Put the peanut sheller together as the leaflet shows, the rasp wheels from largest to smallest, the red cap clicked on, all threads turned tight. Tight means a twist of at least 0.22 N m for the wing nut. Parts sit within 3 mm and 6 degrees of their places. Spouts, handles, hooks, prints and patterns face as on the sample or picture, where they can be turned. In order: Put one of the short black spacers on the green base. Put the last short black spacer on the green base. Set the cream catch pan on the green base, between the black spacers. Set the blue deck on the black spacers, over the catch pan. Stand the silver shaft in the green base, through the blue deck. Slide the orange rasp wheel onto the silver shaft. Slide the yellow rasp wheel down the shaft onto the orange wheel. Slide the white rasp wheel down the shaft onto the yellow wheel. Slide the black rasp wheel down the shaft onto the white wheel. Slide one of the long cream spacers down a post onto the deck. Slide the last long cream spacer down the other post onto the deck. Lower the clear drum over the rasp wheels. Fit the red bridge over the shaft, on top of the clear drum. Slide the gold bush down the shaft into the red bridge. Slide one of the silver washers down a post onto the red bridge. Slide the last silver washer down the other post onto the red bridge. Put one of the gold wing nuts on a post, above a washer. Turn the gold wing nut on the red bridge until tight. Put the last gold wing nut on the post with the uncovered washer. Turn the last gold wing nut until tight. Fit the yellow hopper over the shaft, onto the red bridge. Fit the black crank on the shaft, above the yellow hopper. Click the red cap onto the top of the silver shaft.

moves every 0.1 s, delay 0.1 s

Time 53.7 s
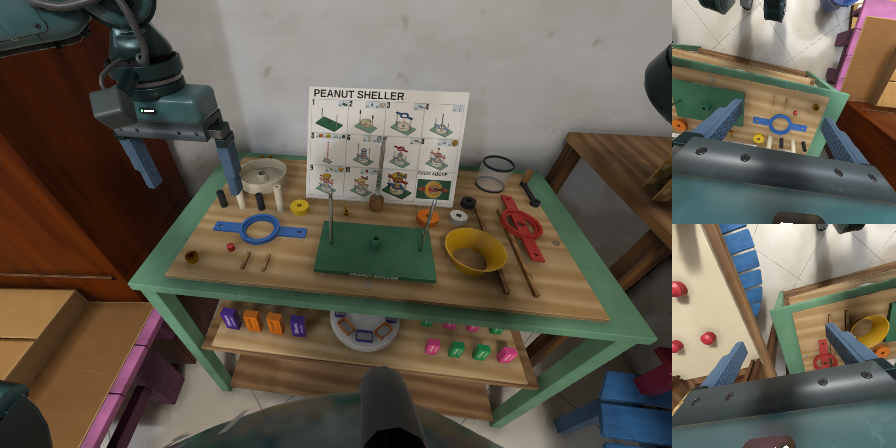C543 R635564311500600500401500515110e560509301 L446559336500600501401500513110e384514295 E508543

hold
B505499500
B516498501
B532495502
B545493503
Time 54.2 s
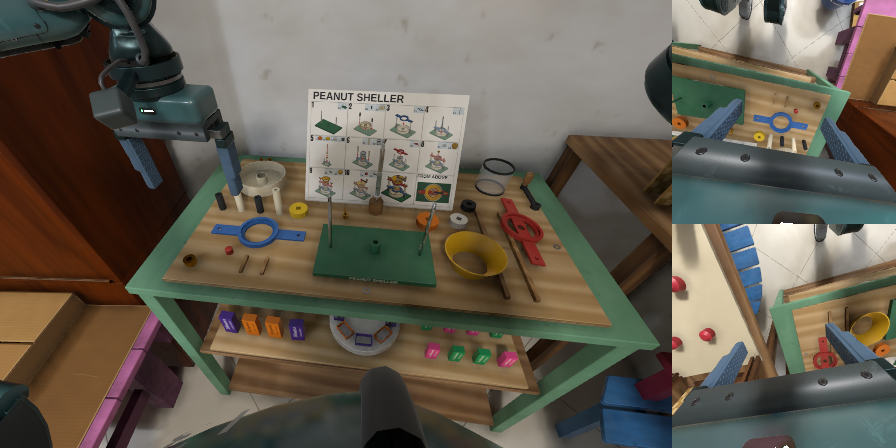C543 R635564311500600500401500515110e561509302 L446558336500600501401500513110e385514296 E508543

B553492504
B555492504
B551493503
B542494502
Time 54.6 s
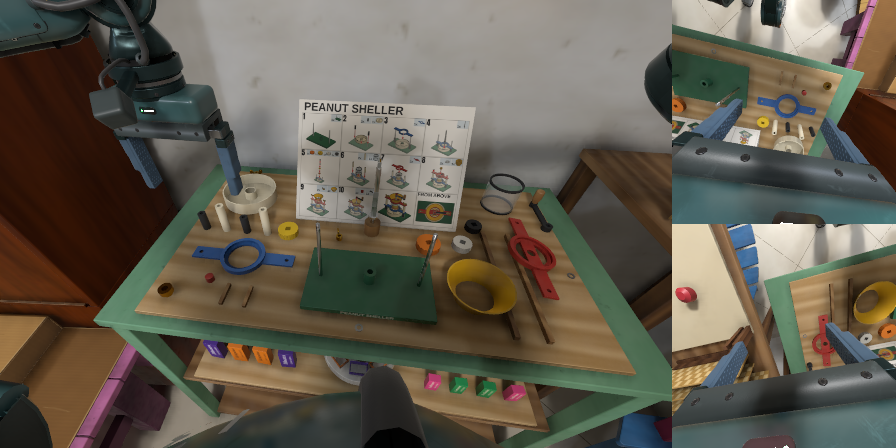C543 R635564311500600499401500515110e560509301 L446559336500600500401500513110e384514295 E508543

B528496502
B512498501
hold
hold
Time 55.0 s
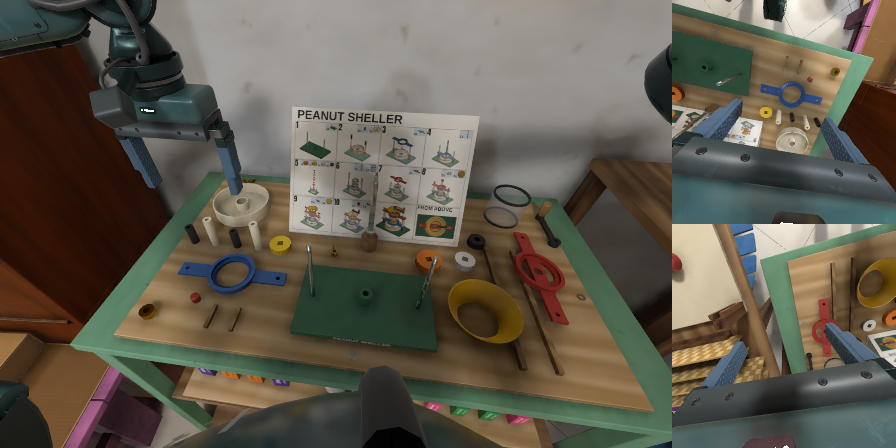C543 R635564311500600499401500515110e560509301 L446559336500600500401500513110e384514295 E508543

hold
hold
hold
hold
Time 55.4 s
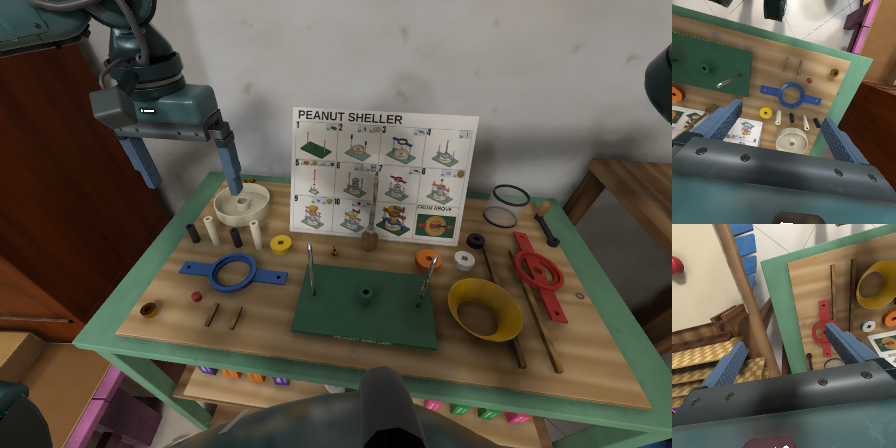C543 R635564311500600500401500515110e561509301 L446559336500600501401500513110e384514295 E508543

E499500
E488495
E473489
E464485
E472488
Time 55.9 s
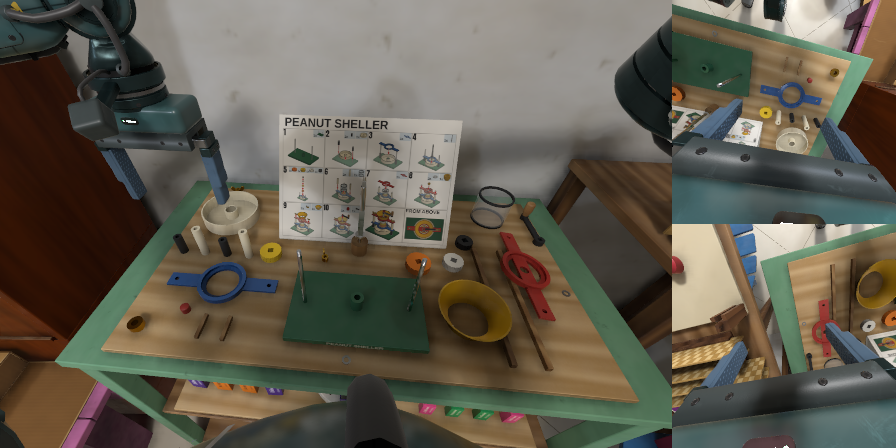C541 R628565322500600500400500506110e554510306 L437559331500600501400500505110e379515285 E503541

hold
hold
hold
hold
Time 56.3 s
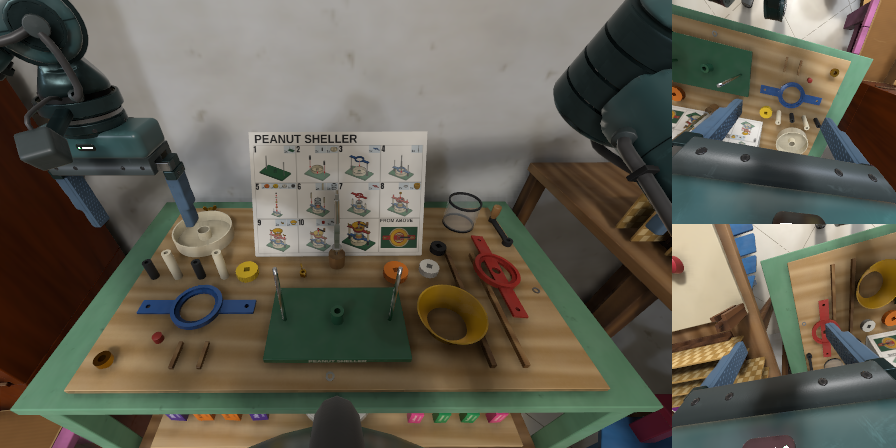C540 R623565329500600500400500501110e550510309 L432560327500600501400500500110e377515278 E500540

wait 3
R500500499
R500501498498499500500
R500501496497499499500
R500501493495498499500
R500501491494497499500
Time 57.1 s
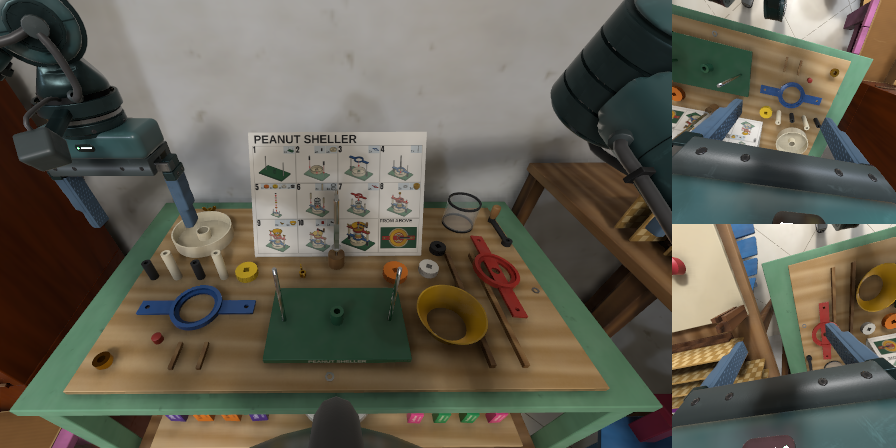C540 R623566327501600496400501500110e550511309 L432560327500600501400500500110e377515278 E500540

R501501489492497499500
R501501487490496499500e499503501
R500500485488496498500e498503501
R500499483487495498500e497506502
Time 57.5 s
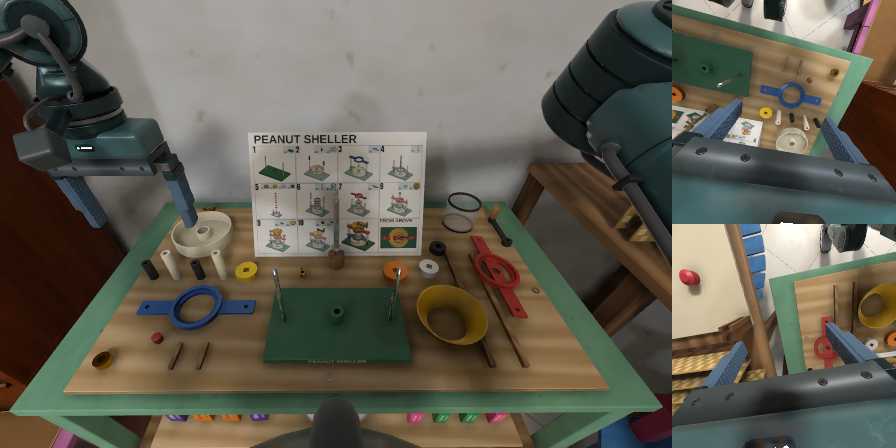C540 R623566322503599483400502494110e549513310 L432560327500600501400500500110e377515278 E500540

R501498481485495498500e496507502
R502496479484494498500
R501494478482494498500
R501491477480494498500e497510503
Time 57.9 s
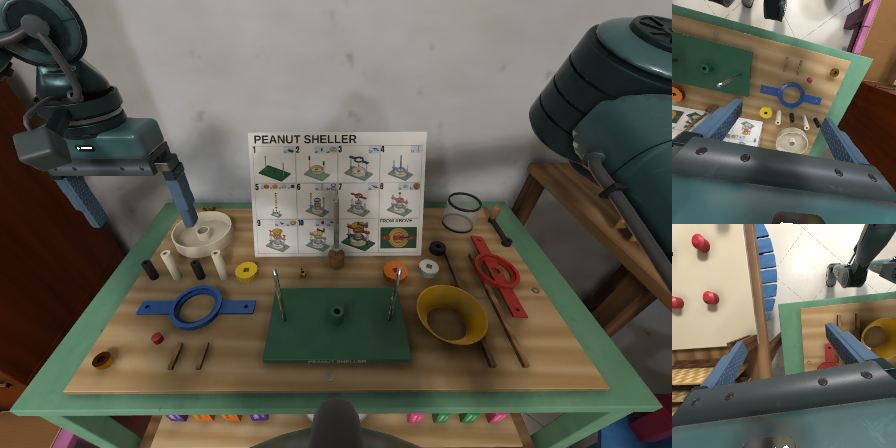C540 R624565313508592462401502485110e547517311 L432560327500600501400500500110e377515278 E500540

R501488477479494498500e496509502
R502485477477494498500e495511502
R502481479476494497500e495512503
R501477481475495497500e495514503
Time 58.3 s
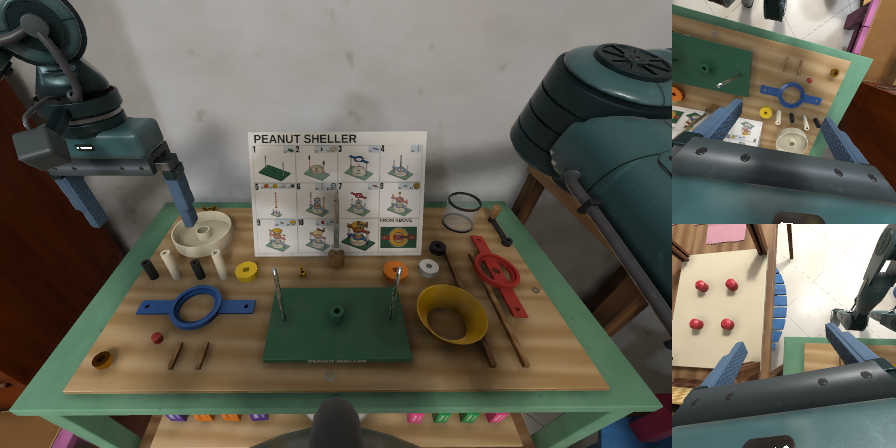C540 R624559304515575435403499476110e545521312 L432560327500600501400500500110e377515278 E500540

R500473482473495497500e494514502
R498469485472496497500e494514502
R497465490471496497500e494515502
R496462494470497496500e495516502
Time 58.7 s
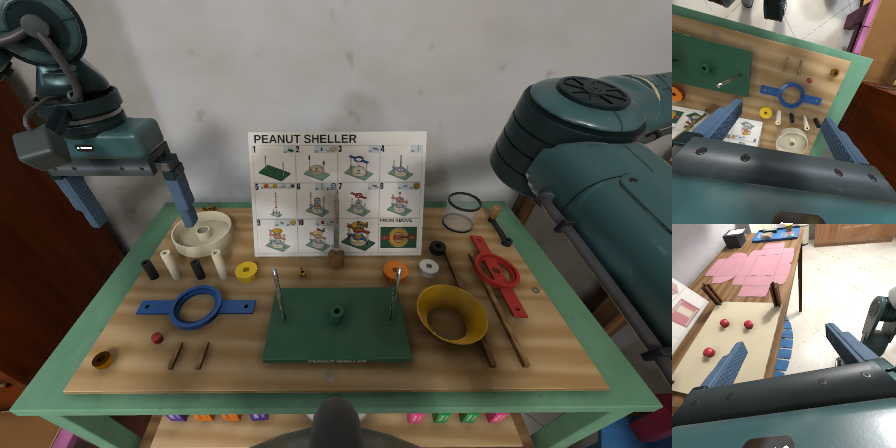C540 R624546297523542412405492471110e543527313 L432560327500600501400500500110e377515278 E500540

R496459497467498497500e496523502
R500460497465501501500e504531503
R507467494468504507500e514539503
R510473493472507510500e520546501
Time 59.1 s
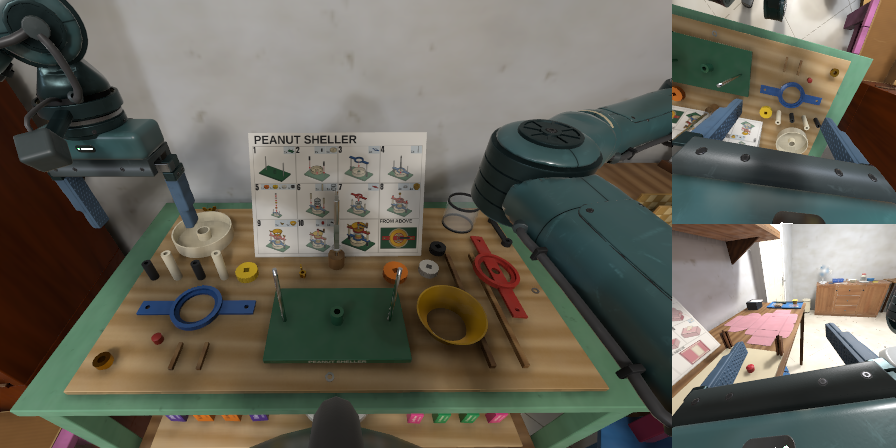C540 R623529295524496403405479477110e544540314 L432560327500600501400500500110e377516278 E500540

R506474496473509510500e519548497
R501474502473511510500e520546494
R495475508473513509500e521547490
R489477515473515508500e521548486
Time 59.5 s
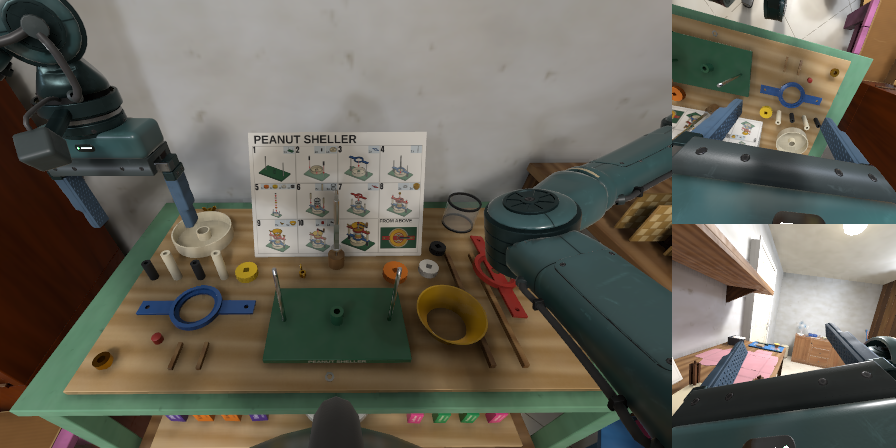C540 R625518295513461409408460504110e553560311 L432560327500600501400500500110e377515278 E500540

R483481522473517507500e521547482
R477486529474519506500e521546478
R470492536474520503500e521544474
R464495547474518498500e522536474
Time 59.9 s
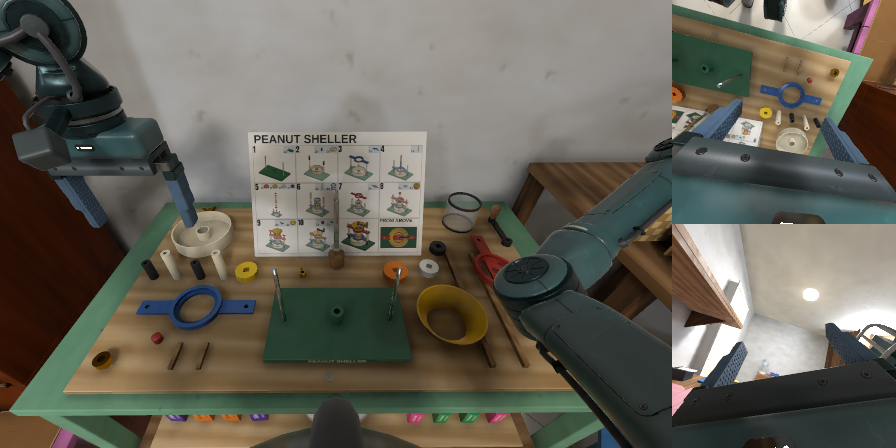C540 R618510304499433426417459538110e560575305 L432560327500600501400500500110e377515278 E500540

R459492560476512492500e524521481
R454492569477506487500e525507489
R450500571476504484500e524501492
R448513570475505482500e523500492
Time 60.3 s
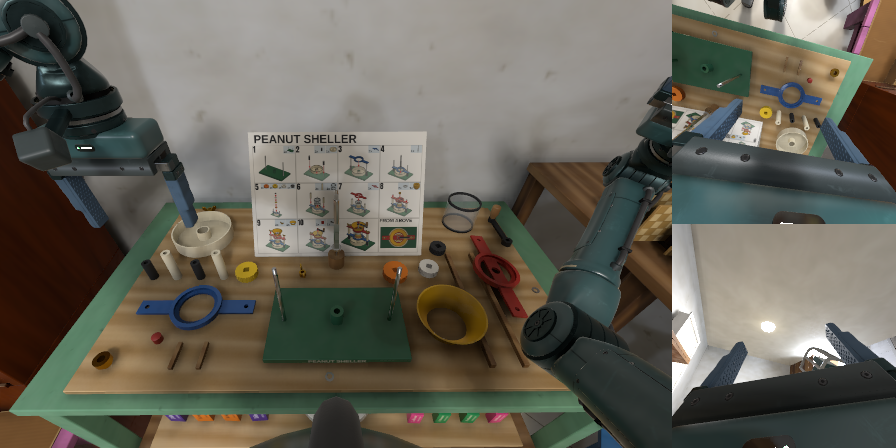C540 R597508332476411461424492565110e572585296 L432560327500600501400500500110e377515278 E500540

R447529568475507479500e523500492
R449544563476508477500e524499492
R452550550479508472500e527496491
R453528519488504460500
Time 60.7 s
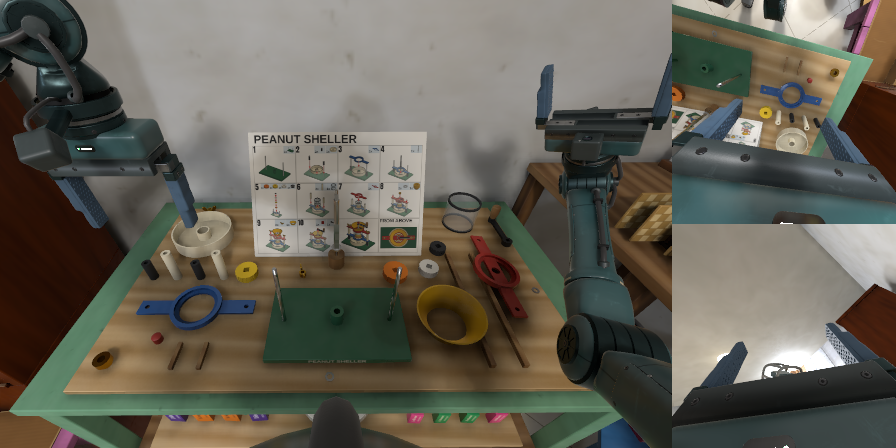C540 R574523360445416496436539567110e582584292 L432560327500600500400500499110e377515278 E500540

R456497486497498453500
R459485470500496451500e540472492
R463495474499502450500e538469492
R471508487500511448500
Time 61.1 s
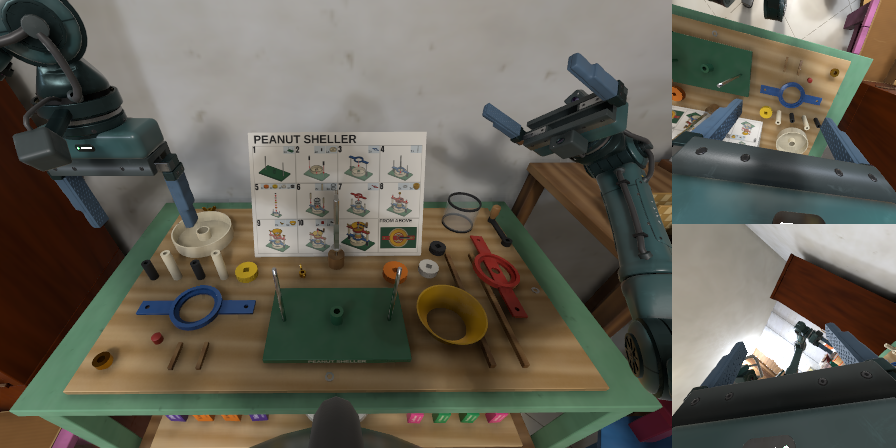C540 R556526356405469501477574563110e599574288 L432560327500600501400500500110e377515278 E500540

R484518497502519449500
R499523502504523453500e537461479
R513524504507525457500e534463475
R524522504510525461500e531465471
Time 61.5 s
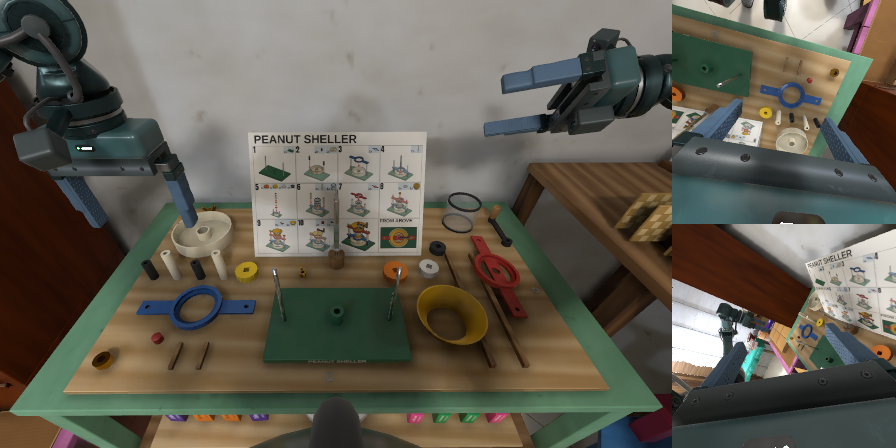C540 R552536355413539529549563561110e614558280 L432560327500600500400500500110e377515278 E500540

R531518502512523466500e527470468
R535514499513521470500e522472468
R537510495514519472500e519475466
R536506492515517475500e516478465
